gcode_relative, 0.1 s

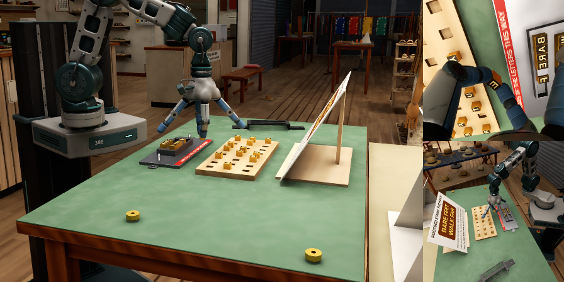R 457 158 82, 1 0 -100, -83 56 -1, 15, tips 0 -16 157, 120 0 142, 0 18 158, -120 0 142. Base. Camera 1358 -717 400, -68 69 -27, 71 70 0

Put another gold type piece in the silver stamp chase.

G91 G1 X-18.2 Y3.2 Z0.3 A-0.1 B-0.2 C11.5 S0.0
